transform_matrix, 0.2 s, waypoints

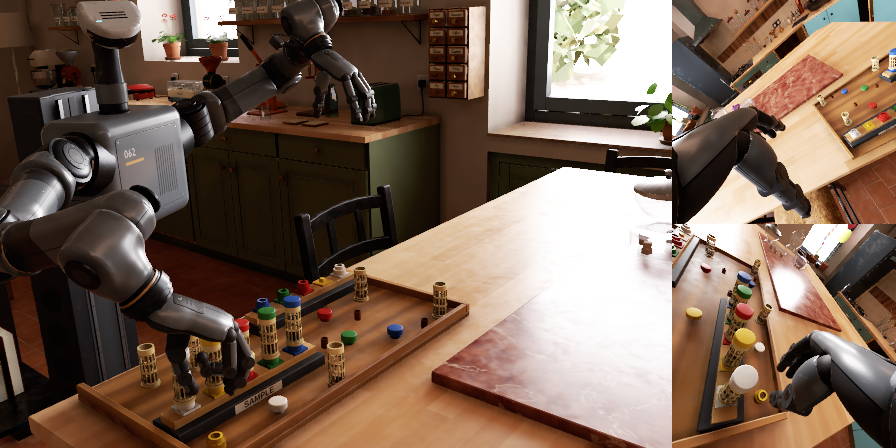R 595 -545 104, 0 1 -100, 82 58 0, 30, tips 17 24 124, 26 70 125, 6 71 125, -13 40 67. L 504 161 334, 0 0 -100, -97 26 0, 96, tips 17 13 122, 29 -106 123, 6 -107 125, -18 -107 121. Camera 1048 -1196 549, -37 88 -30, 93 37 -4
right matrix: -0.575 0.818 -0.003 0.595 0.818 0.575 0.013 -0.545 0.012 0.005 -1.000 0.104; gripper: 0.030; thumb: 0.017 0.024 0.124; index: 0.026 0.070 0.125; middle: 0.006 0.071 0.125; ring: -0.013 0.040 0.067
left matrix: -0.255 -0.967 0.001 0.504 -0.967 0.255 0.001 0.161 -0.002 -0.001 -1.000 0.334; gripper: 0.096; thumb: 0.017 0.013 0.122; index: 0.029 -0.106 0.123; middle: 0.006 -0.107 0.125; ring: -0.018 -0.107 0.121

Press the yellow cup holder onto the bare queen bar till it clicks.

right matrix: -0.573 0.819 -0.001 0.596 0.819 0.573 0.006 -0.548 0.006 0.003 -1.000 0.077; index: 0.026 0.071 0.125
left matrix: -0.255 -0.967 0.001 0.504 -0.967 0.255 0.001 0.161 -0.001 -0.001 -1.000 0.334
